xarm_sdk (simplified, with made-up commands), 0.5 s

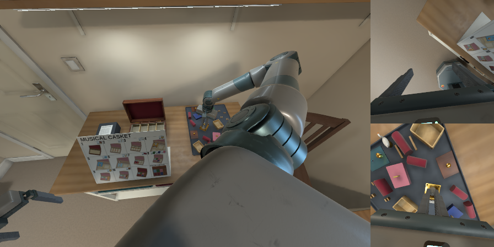R 349 -571 39, -1 0 -100, 98 20 -1, 14. L 530 288 190, 0 0 -100, 0 -100 0, 128. Base. Head -50 52. Camera 104 -61 769, 39 -47 -79, -77 -64 0
right.set_servo_cartesian([349.1, -571.1, 38.8, -179.7, 0.1, 101.3])
right.set_gripper_position(92)
left.set_servo_cartesian([529.6, 287.7, 189.6, 179.9, 0.1, 0.0])
left.set_gripper_position(850)
base.move(0.0, 0.0, 0.0)
head.move(-49.9, 52.0)

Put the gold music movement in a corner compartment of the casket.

right.set_servo_cartesian([349.4, -570.8, 37.9, -179.9, 0.4, 101.3])
right.set_gripper_position(0)
left.set_servo_cartesian([529.5, 287.9, 189.6, 179.9, 0.1, 0.0])
base.move(0.0, -0.2, 0.0)
